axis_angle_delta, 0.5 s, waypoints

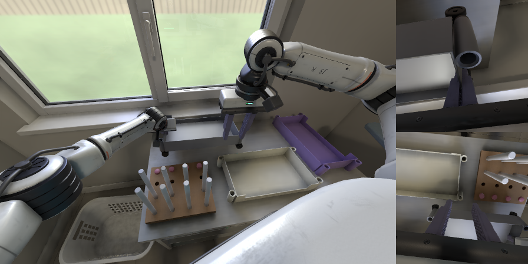R 382 -281 1053, 9 -3 -100, 34 94 0, 46. L 684 -94 879, 55 -15 -82, 28 96 2, 3. Base. Head -25 44. Camera 145 -35 1376, 65 -31 -69, -42 -91 0

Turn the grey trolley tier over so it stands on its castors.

right position: -0.1 0.1 0.0
left position: 0.1 0.0 -0.9; rotation: -0.98 0.00 -0.17 1.0; gripper: 0.0
base: 0.0 0.0 0.0
